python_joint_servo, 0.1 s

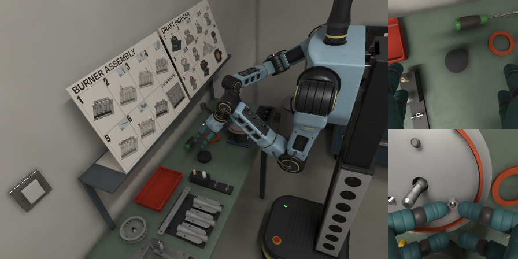R joints 49 19 -69 96 48 -100 34, 431 -45 85, 4 -7 -100, 84 54 0, 9, tips 19 -13 109, 19 12 109, -19 13 108, -19 -12 108. L joints 2 -6 -3 134 0 -107 78, 447 186 185, 48 -12 -87, -25 -97 0, 112, tips 19 66 131, 19 -66 131, -19 -66 131, -19 66 132. Torso joints 781. Base. Camera 49 920 876, 42 -66 -62, -89 -44 -13
right.servo_j([0.860, 0.330, -1.207, 1.671, 0.843, -1.750, 0.590])
right.gripper.move(0.009)
right.move_thumb(0.019, -0.013, 0.109)
right.move_index(0.019, 0.012, 0.109)
right.move_middle(-0.019, 0.013, 0.108)
right.move_ring(-0.019, -0.012, 0.108)
left.servo_j([0.028, -0.108, -0.053, 2.343, 0.004, -1.863, 1.353])
left.gripper.move(0.112)
left.move_thumb(0.019, 0.066, 0.131)
left.move_index(0.019, -0.066, 0.131)
left.move_middle(-0.019, -0.066, 0.131)
left.move_ring(-0.019, 0.066, 0.132)
torso.move(0.781)
base.move(0.000, 0.000, 0.000)

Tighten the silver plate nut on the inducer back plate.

right.servo_j([0.895, 0.339, -1.249, 1.666, 0.868, -1.706, 0.351])
right.gripper.move(0.004)
right.move_thumb(0.019, -0.011, 0.108)
right.move_index(0.019, 0.010, 0.108)
right.move_middle(-0.019, 0.010, 0.107)
right.move_ring(-0.019, -0.010, 0.108)
left.move_ring(-0.019, 0.066, 0.131)
